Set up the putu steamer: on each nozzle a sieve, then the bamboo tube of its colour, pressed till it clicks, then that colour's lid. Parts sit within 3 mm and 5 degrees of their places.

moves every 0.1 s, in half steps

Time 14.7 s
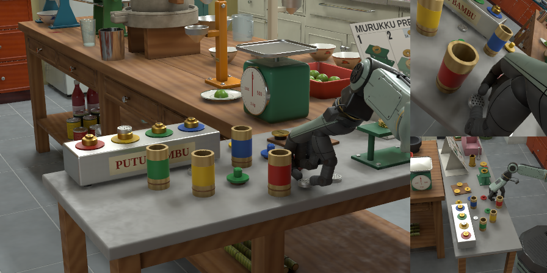C518 R550627572492599493438500579012t523533628i524576631m508552586r487549576e585569469

R498466504m500500496r500500497
R487452515i501494497m500500496r500500497
R474442530500502500500t499505498i501493498m500500496r500501497
R457438545i501493497m500500496r500501497
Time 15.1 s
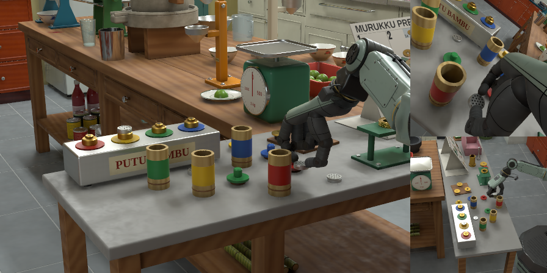C518 R547617575492599494439500579012t523533629i524576631m508552581r487549572e584568473

R439442550500504500500
R423450545500504500500t500505497m500501497r500501497
R412458534500504502500
R404468524500506502500
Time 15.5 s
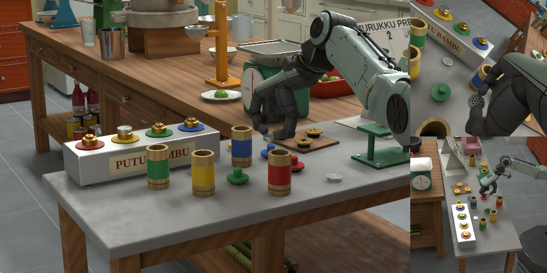C518 R531606585492599494441500581012t523534629i524576631m508553577r487551569e579566485

R401476516m500501499r500501499
R397484511500504500500
R397488507500506502500
R395492505500506502500
